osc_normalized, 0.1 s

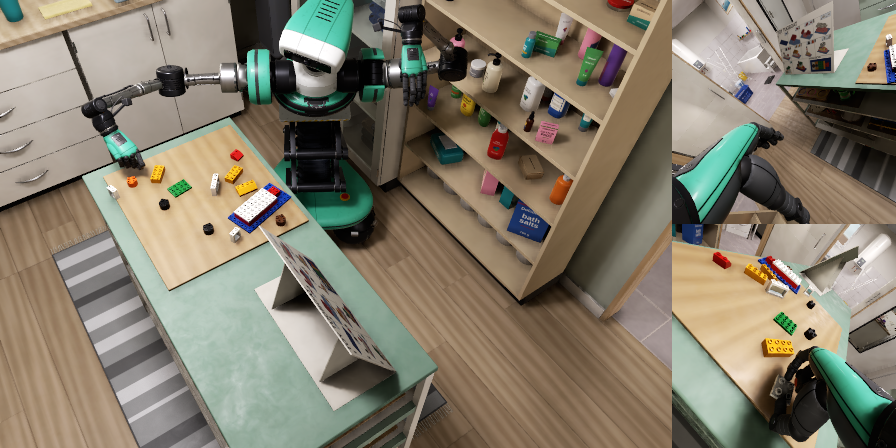R 458 -601 30, 0 0 -100, 71 71 0, 16, tips 17 25 107, 18 67 108, 6 45 63, -10 42 56, -22 42 51. L 424 278 279, 1 0 -100, -100 0 -1, 96, tips 15 12 123, 21 -106 124, 4 -106 125, -13 -107 122, -28 -104 102. Base. Camera 1857 -52 1412, -63 6 -78, 7 100 1

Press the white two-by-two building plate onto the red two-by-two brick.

[0.001, 0.010, 0.118, 0.000, 0.000, 0.000, 0.98, 0.000, 0.000, 0.000, 0.000, 0.000, 0.000, 0.000, 0.000, 0.000, 0.000, 0.000, 0.000, 0.000, 0.000, 0.000, 0.000, 0.000, 0.000, 0.000, 0.000, 0.000, -1.00, 0.000, 0.000, 0.000, 0.000, 0.000, 0.000, 0.000, 0.000, 0.000, 0.000, 0.000, 0.000, 0.000, 0.000, 0.000, 0.000, 0.000, 0.000]
